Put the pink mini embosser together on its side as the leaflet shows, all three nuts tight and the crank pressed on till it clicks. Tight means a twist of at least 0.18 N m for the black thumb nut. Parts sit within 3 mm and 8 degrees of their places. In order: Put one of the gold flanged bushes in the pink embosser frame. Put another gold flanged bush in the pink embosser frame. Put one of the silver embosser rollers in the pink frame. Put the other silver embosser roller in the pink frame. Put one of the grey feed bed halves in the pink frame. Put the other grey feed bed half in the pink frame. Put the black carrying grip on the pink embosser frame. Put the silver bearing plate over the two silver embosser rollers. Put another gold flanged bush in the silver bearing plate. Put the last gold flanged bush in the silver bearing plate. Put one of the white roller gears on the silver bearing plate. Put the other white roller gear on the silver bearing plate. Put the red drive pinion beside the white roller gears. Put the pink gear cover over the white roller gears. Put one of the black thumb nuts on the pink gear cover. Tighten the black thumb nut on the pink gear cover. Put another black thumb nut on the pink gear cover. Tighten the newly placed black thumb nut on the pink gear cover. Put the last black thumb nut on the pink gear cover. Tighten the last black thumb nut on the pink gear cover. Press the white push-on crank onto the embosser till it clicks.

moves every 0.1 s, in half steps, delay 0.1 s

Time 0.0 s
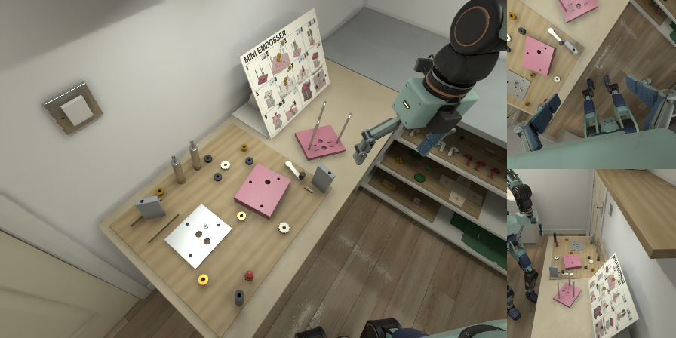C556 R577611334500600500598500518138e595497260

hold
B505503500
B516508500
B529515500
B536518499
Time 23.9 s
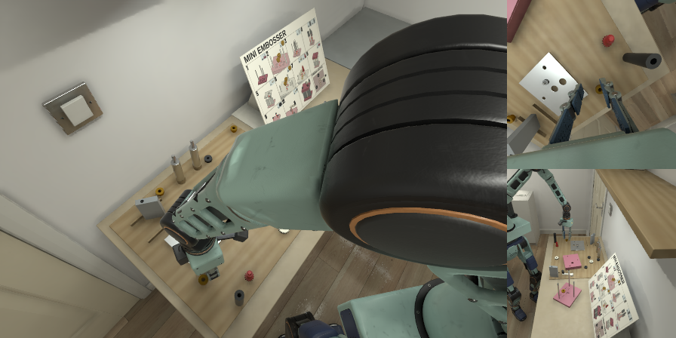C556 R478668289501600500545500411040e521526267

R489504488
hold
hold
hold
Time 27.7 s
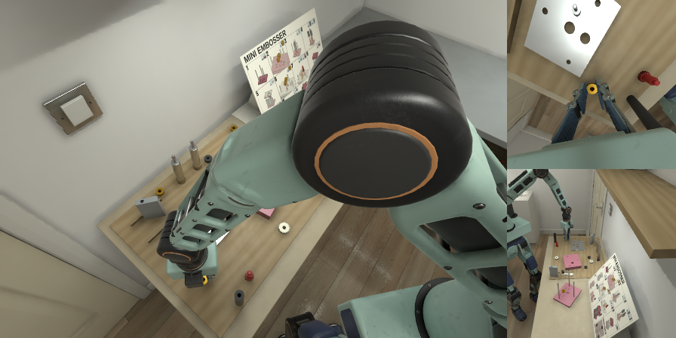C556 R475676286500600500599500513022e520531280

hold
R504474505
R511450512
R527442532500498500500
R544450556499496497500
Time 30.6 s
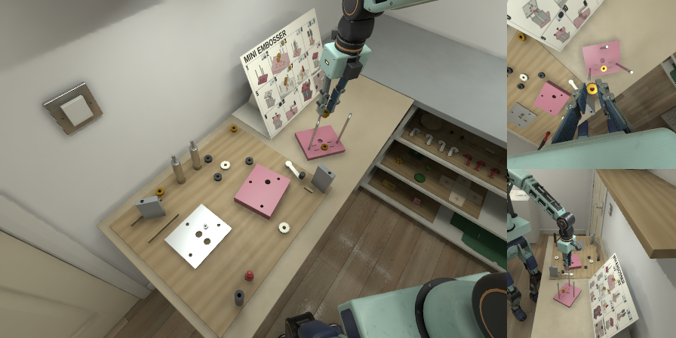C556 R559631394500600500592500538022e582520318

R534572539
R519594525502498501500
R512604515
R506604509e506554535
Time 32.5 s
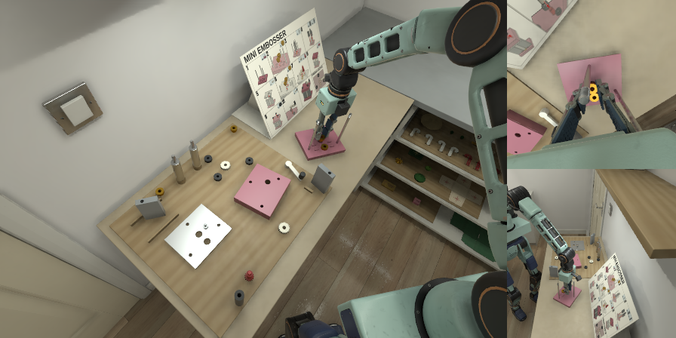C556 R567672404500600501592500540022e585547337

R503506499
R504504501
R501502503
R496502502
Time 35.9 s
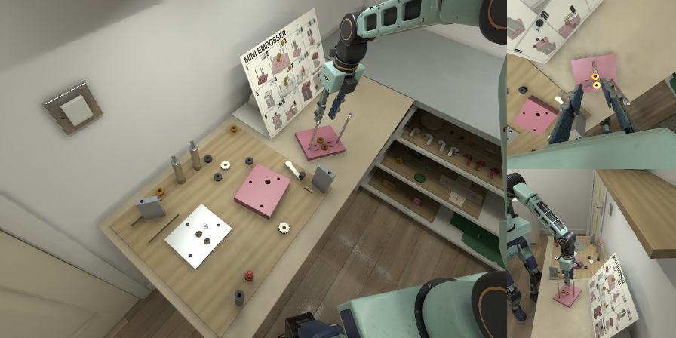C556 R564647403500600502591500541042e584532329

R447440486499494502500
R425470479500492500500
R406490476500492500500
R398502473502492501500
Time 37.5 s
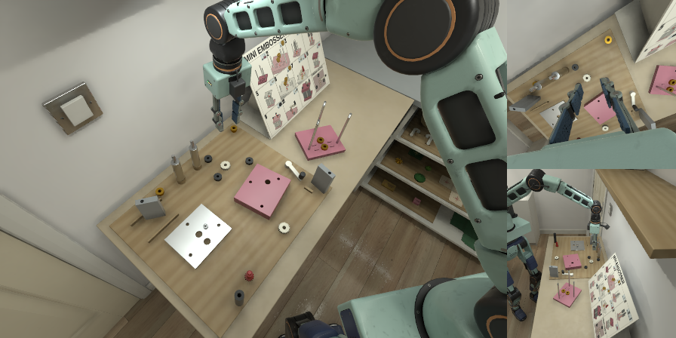C556 R485636379496600505580500560042e547536319

R410512476502492501500
R423518478503492502500
R450518486
R471514493501498503500
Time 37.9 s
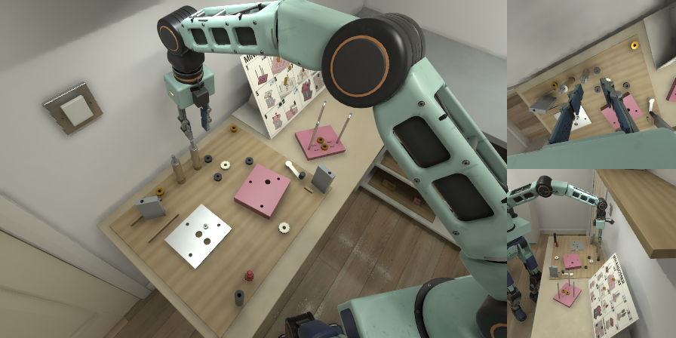C556 R465638374495600506576499565042e535547317

R487508498
hold
hold
hold
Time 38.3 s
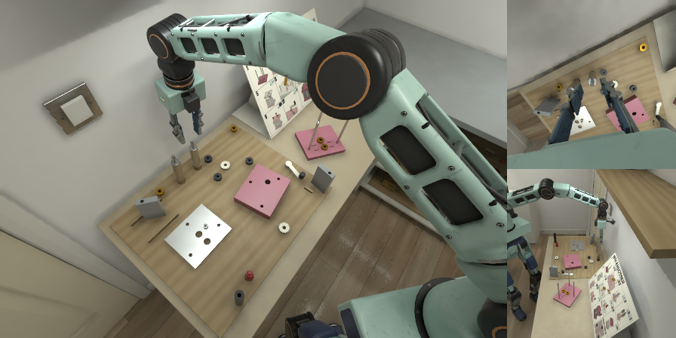C556 R461640373494600506575500566042e533550317

hold
R500520500
R501544498
R501568498
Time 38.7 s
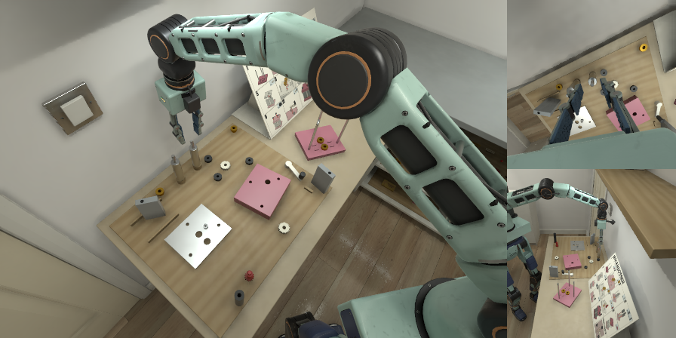C556 R461642373494600507575500566042e533550317

R500578500
R503576499
R502562501
R500542500
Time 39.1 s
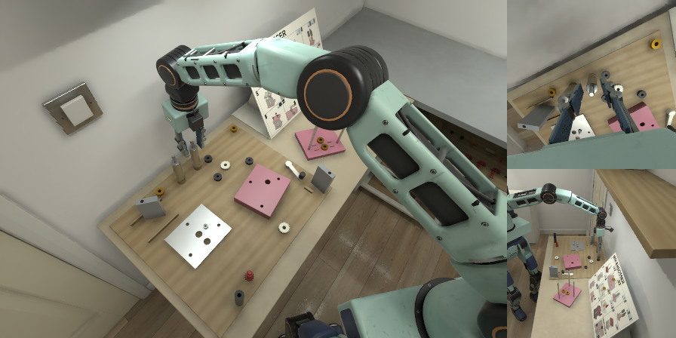C556 R461658372494600506575500566042e531557319

R500528500
R500512500
hold
hold
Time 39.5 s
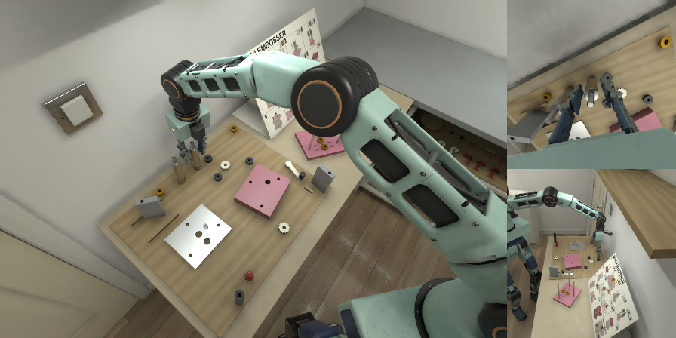C556 R461664373494600506575500566042e530561319

R500498500500500500460
R500500500500500500460
R500500500500500500460
R500500500500500500463
hold
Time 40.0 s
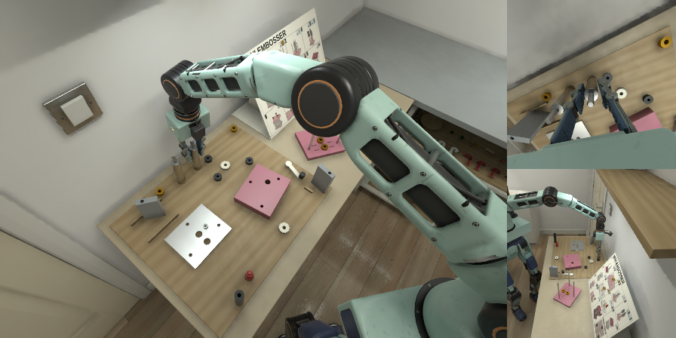C556 R461664373494600507575500566025e530561319

hold
hold
hold
hold
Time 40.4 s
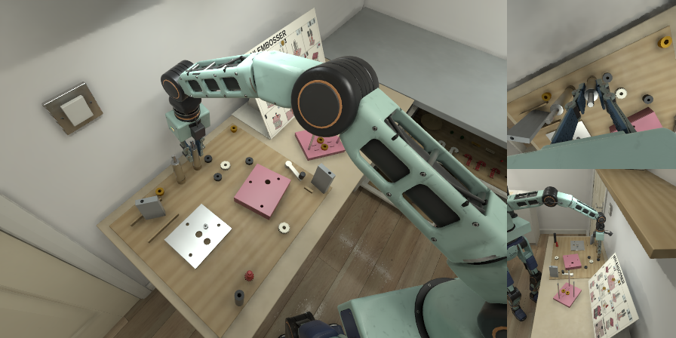C556 R461664373494600507575500566024e530561319

hold
R502470501
R506442506
R522426522
R540432541
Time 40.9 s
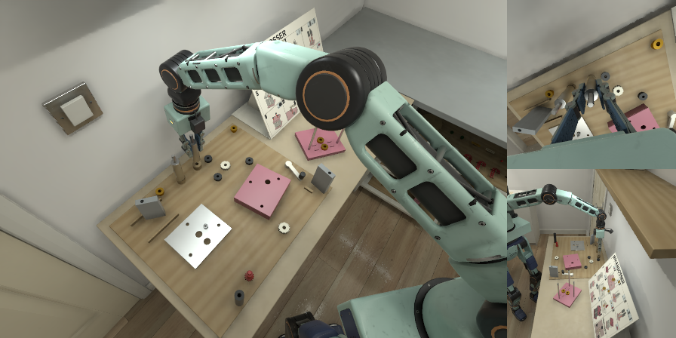C556 R462656373494600507575500566024e531557319

R562446558
R577460568
R585470567
R587468561
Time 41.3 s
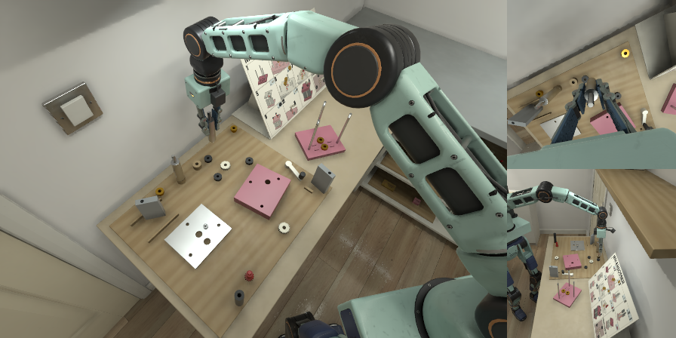C556 R476646387494600506575500566024e539551323

R593466555
R596466550
R599466547
R600468538
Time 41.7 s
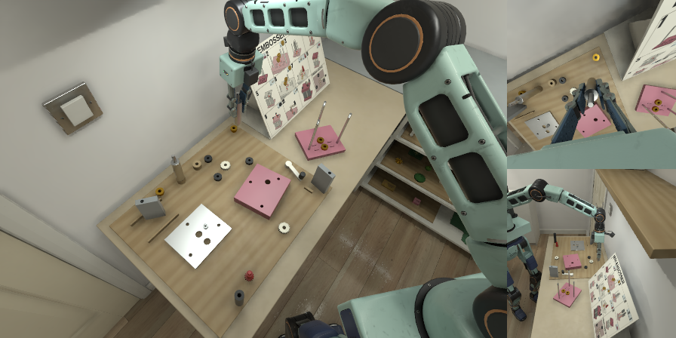C556 R497639399494600507575500566024e551546328

R603470530
R606472525
R609480517e567468501
R609486510
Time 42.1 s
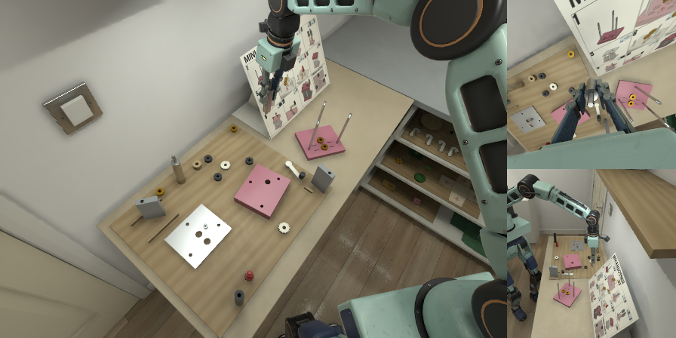C556 R520634406494600507575500566024e565538329

R610488501
R611488495
R613488489
R608490483
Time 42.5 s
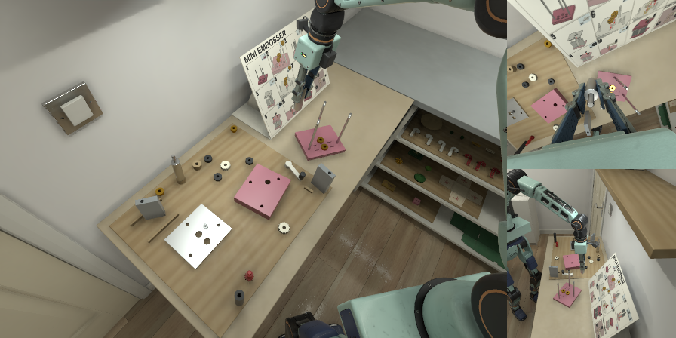C556 R544632406494600507575500566024e579531327

R595504480
R581524480
R553558485
R530584491
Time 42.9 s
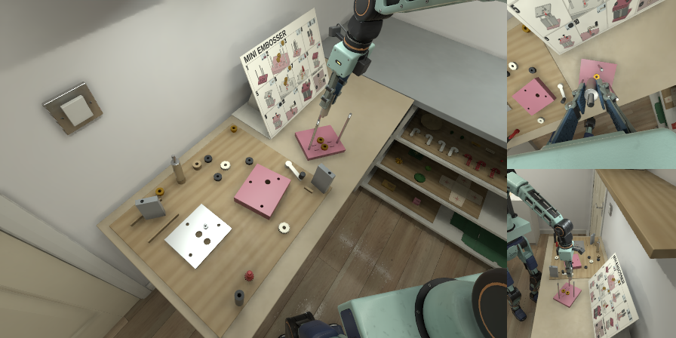C556 R564635402494600507576500566024e590525323

R516592494
R512582496
R508554496
R503532495
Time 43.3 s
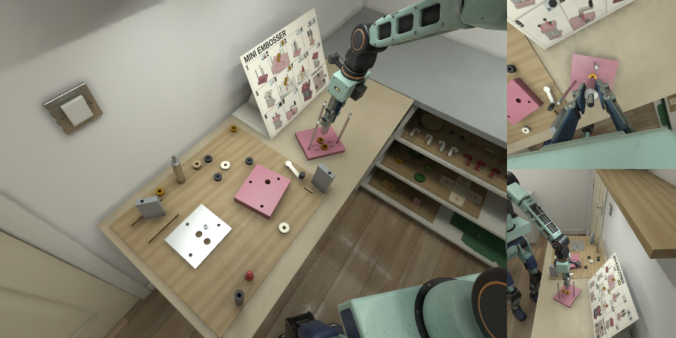C556 R568654401495600506576500566024e592532329

R501514498
R500504500
hold
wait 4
R500504500
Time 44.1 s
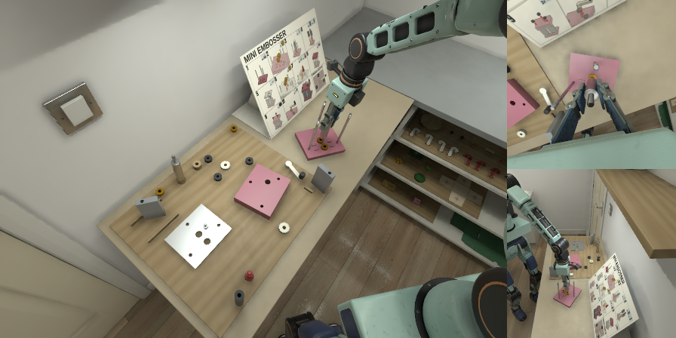C556 R568658401495600507576500566024e592534330

R500512500
R499512502
R499508504
R501504503
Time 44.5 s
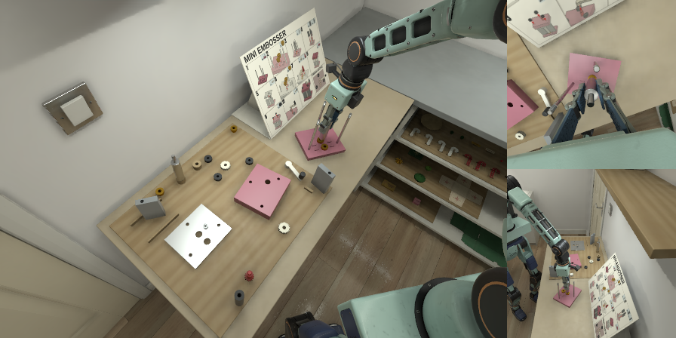C556 R568660402494600507576500566024e592536331

R500504500
hold
hold
hold
R501504498
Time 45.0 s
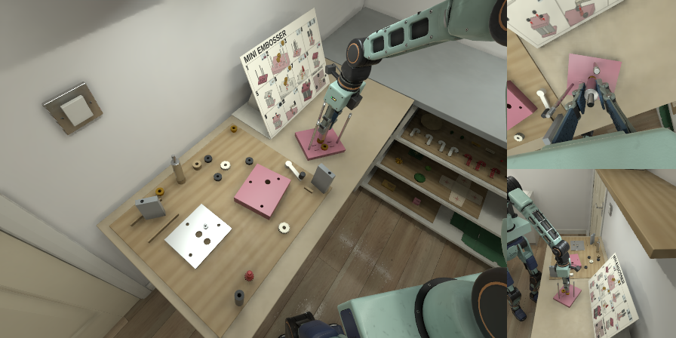C556 R567661402495600507576500566024e591537332

R501510498
R501512498
R501510498
hold
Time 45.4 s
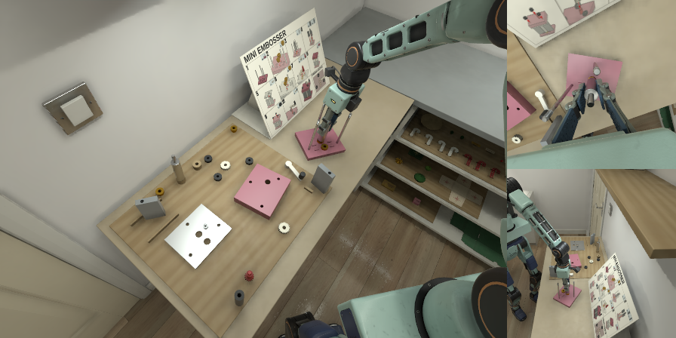C556 R568664402494600507576500566024e591538333

hold
hold
R500498500500500500512
hold
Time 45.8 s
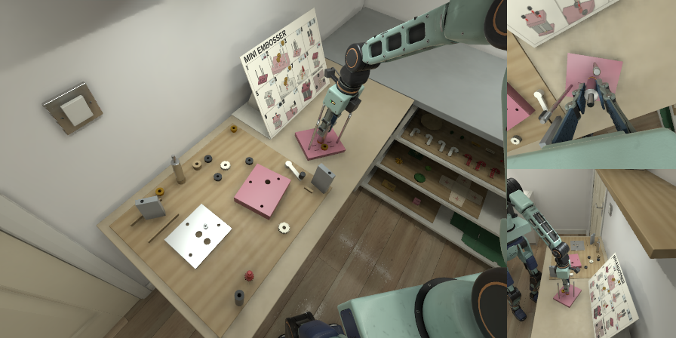C556 R568664402495600507576500566024e591538333

hold
hold
hold
hold
R500472500
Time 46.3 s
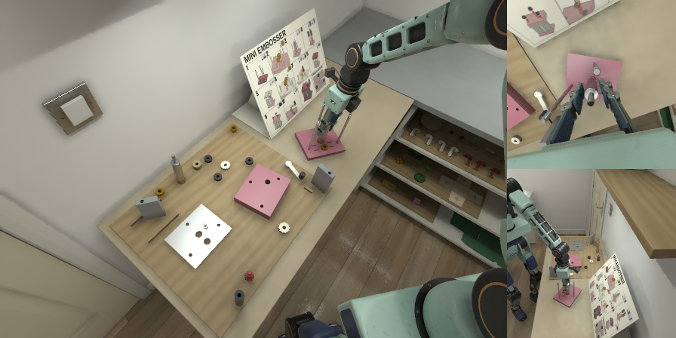C556 R568664402495600507576500566036e591538333

R500440500500500500506
R497412498
R491400496
R477402494
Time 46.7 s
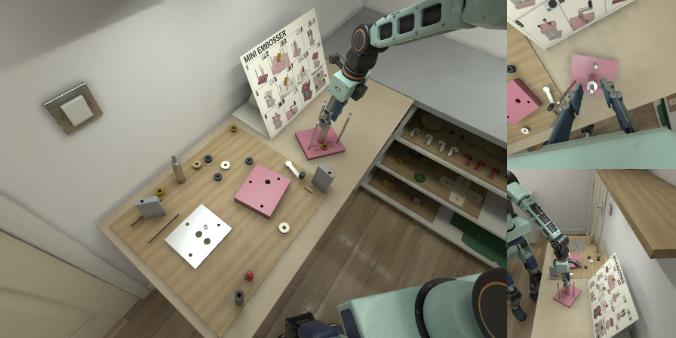C556 R567650402494600507576499566042e592532329

R463418487
R437446479
R415472472
R401494465e460494492
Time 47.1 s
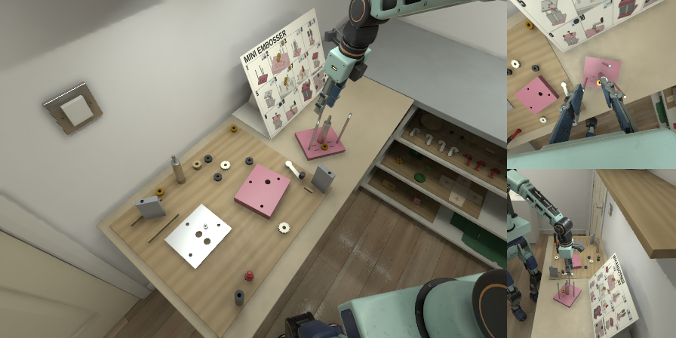C556 R557634398494600507576500566042e588523321

R396500464
R396504464
R395504463
R395504463
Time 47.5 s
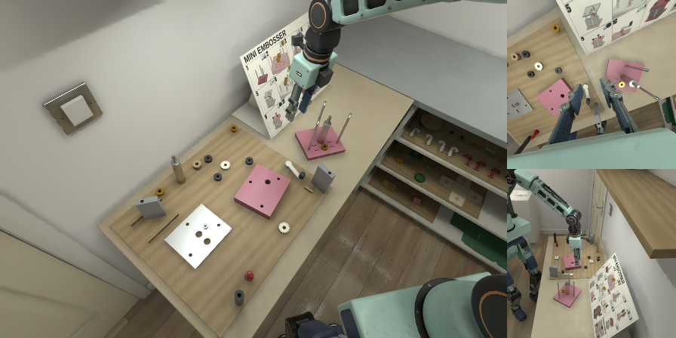C556 R534634390495600507576499566042e578522319

R395504463
R395504463
R396502464500498500500
R396504464
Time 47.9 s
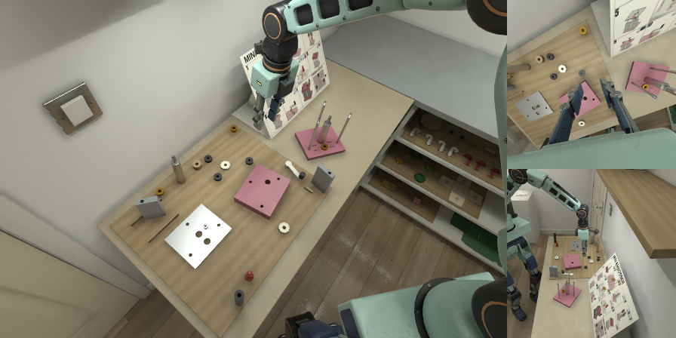C556 R511635381495600507576499566042e566523318

R396504464
R396504464
R395504463
R395504463
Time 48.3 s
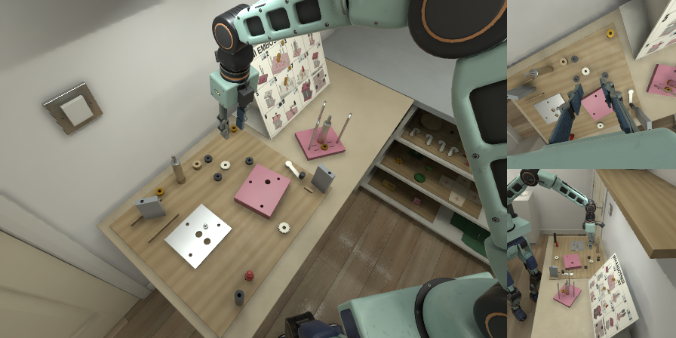C556 R489636373495600507575499566042e553528316

R396504464
R396504464
R396504464
R407510469
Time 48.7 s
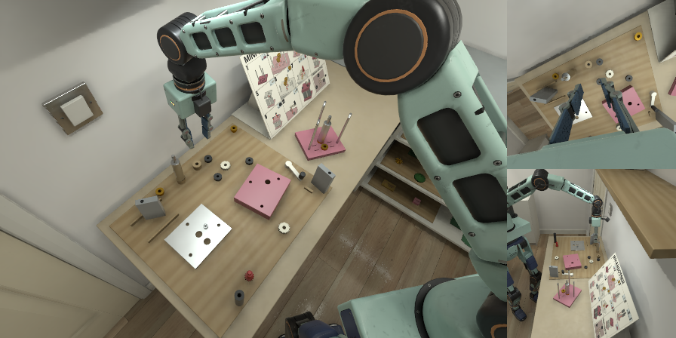C556 R466636365495600506575499566042e539537313

R421516474
R449518483
R471516490
R488510497
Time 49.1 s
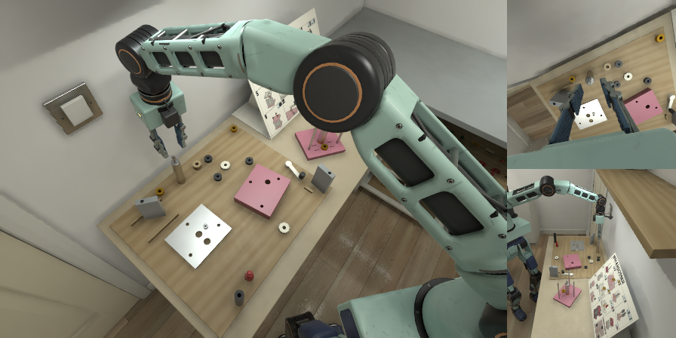C556 R451640359495600506575499566042e528548310

R496504499
hold
hold
hold
R502520501
